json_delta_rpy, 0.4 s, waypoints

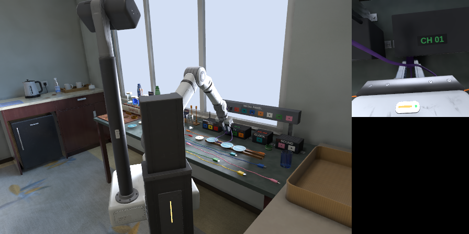R 504 -543 41, 20 -33 -92, -85 -53 0, 19. Base. Camera -815 88 615, 93 -19 -30, -22 -97 -6

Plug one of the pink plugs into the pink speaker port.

{"arm": {"position": {"x": -2.6, "y": 3.3, "z": 7.8}, "rotation": {"roll": -0.5, "pitch": -0.2, "yaw": -0.3}, "grip": 0.26}, "base": {"forward": -0.2, "left": 0.0, "turn_left": 0.0}}
